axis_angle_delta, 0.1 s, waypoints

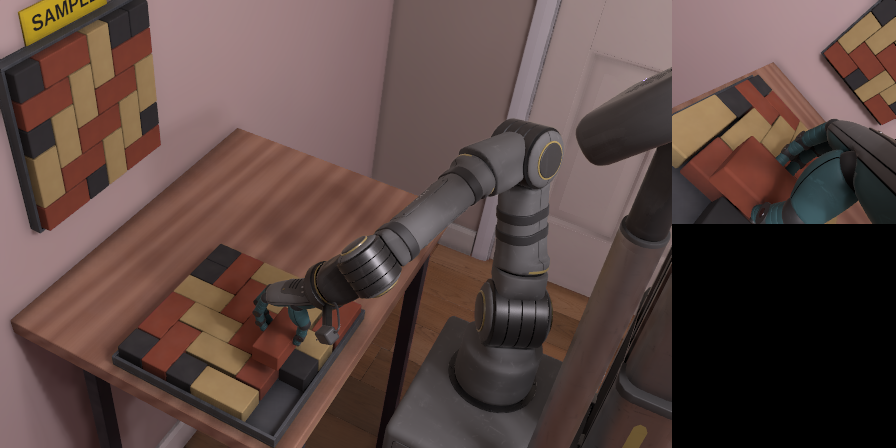R 337 245 91, 6 -1 -100, 100 -1 6, 38, tips 13 13 105, 18 64 105, 3 65 105. Base. Camera -24 886 940, 31 -69 -66, -88 -47 7

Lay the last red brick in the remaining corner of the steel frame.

position: -3.2 6.7 -1.3; rotation: 0.49 -0.40 0.77 0.6; gripper: 2.4; thumb: 0.2 2.5 -0.7; index: -0.1 -1.6 -0.4; middle: 0.0 -1.0 -0.3
base: 0.0 0.0 0.0
